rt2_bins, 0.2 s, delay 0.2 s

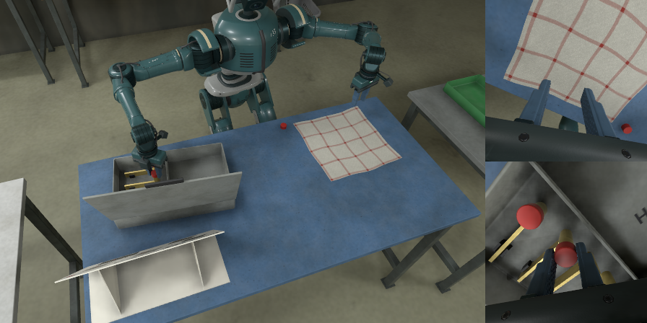R 330 -572 78, -1 0 -100, 74 67 0, 27. L 460 279 168, 1 0 -100, 7 -100 0, 41. Base. Camera 1137 -694 1075, -54 33 -77, 51 86 2

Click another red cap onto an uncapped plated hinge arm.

0 128 128 122 128 128 128 255 128 128 128 128 128 128 159 128 128 128
